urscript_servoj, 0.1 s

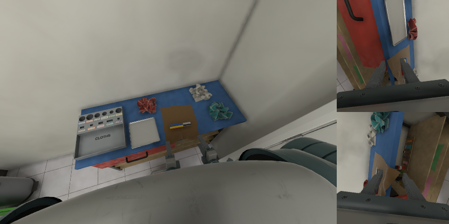R joints -46 14 -7 119 -46 -15 -37, 319 -269 789, 88 1 -47, -47 -5 -88, 64. L joints 4 12 -90 107 -58 -89 -3, 323 -59 808, 88 -7 -47, 47 1 88, 48. Torso joints 845. Base. Head -12 58. Camera 118 -15 1556, 52 -11 -85, -21 -98 0
servoj([-0.8082, 0.2511, -0.1275, 2.0769, -0.8010, -0.2675, -0.6415]) # right
rq_move(128) # right
servoj([0.0644, 0.2131, -1.5751, 1.8647, -1.0110, -1.5463, -0.0598]) # left
rq_move(159) # left
set_torso([0.845])
set_base([0.000, 0.000, 0.0000])
set_head([-0.2101, 1.0137])

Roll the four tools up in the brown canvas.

servoj([-0.8129, 0.2404, -0.1169, 2.0651, -0.8101, -0.2471, -0.6369]) # right
rq_move(120) # right
servoj([0.0767, 0.2598, -1.6669, 1.7682, -1.1989, -1.4728, 0.0698]) # left
